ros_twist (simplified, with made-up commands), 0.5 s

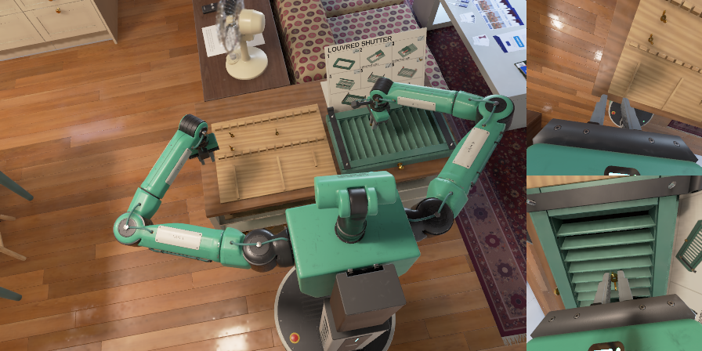R 584 -271 103, -1 1 -100, 100 8 -1, 14. L 493 396 226, -1 0 -100, 15 -99 0, 27. Base. Camera -295 193 1504, 47 1 -88, -16 -98 -10

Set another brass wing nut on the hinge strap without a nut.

right_twist: {linear: {x: 0.098, y: -0.249, z: 0.000}, angular: {x: 0.01, y: 0.00, z: 0.09}}
right_gripper: {position: 0.000}
left_twist: {linear: {x: 0.215, y: -0.075, z: -0.135}, angular: {x: 0.01, y: -0.01, z: 0.53}}
left_gripper: {position: 0.027}
cmd_vel: {linear: {x: 0.000, y: 0.000}, angular: {z: 0.000}}
